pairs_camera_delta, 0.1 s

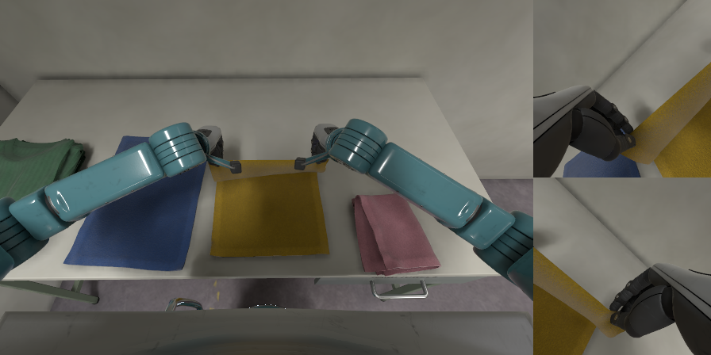R 127 -48 612, 0 47 88, 0 -88 47, 0, tips 14 42 123, 23 55 125, 5 56 125. L -122 -43 608, 0 47 88, -1 88 -47, 0, tips 16 -40 123, 21 -56 125, 4 -55 125. Base. Head 0 57. Camera 1425, 0 -54 -84

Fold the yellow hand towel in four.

R: position x=+1 y=+30 z=-13 rotation rx=+0.6 ry=+0.3 rz=-0.2 thumb thumb_x=+5 thumb_y=+27 thumb_z=-13 index index_x=-3 index_y=-19 index_z=-9 middle middle_x=+0 middle_y=-10 middle_z=-5 | L: position x=+1 y=+30 z=-13 rotation rx=+0.5 ry=+0.0 rz=+0.0 thumb thumb_x=+3 thumb_y=-27 thumb_z=-13 index index_x=-1 index_y=+19 index_z=-9 middle middle_x=+1 middle_y=+9 middle_z=-4 | base forward=+0 left=+0 turn_left=+0.0
